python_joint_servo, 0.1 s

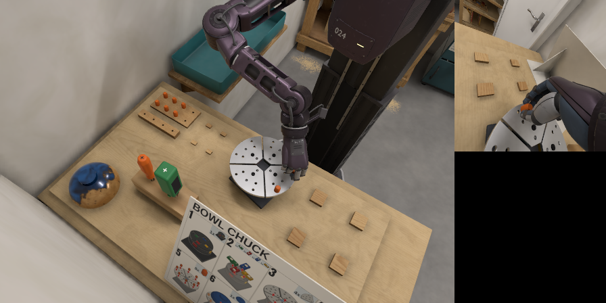R joints 75 17 -102 112 40 -56 55, 397 116 145, 0 -1 -100, 58 82 -1, 9, tips 13 29 105, 20 50 105, 5 51 106, -9 35 48, -18 34 44. Torso joints 801. Base. Camera 782 266 854, -35 -38 -86, -75 66 2
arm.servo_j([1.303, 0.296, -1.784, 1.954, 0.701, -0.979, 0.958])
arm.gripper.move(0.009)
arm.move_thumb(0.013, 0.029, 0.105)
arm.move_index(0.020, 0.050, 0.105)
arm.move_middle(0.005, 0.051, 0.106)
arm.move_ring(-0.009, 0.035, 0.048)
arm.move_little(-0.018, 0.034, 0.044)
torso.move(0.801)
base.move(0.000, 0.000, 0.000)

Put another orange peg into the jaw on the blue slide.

arm.servo_j([1.300, 0.297, -1.786, 1.952, 0.697, -0.977, 0.958])
arm.gripper.move(0.000)
arm.move_thumb(0.014, 0.038, 0.102)
arm.move_index(0.019, 0.046, 0.104)
arm.move_middle(0.005, 0.046, 0.104)
arm.move_little(-0.018, 0.034, 0.043)
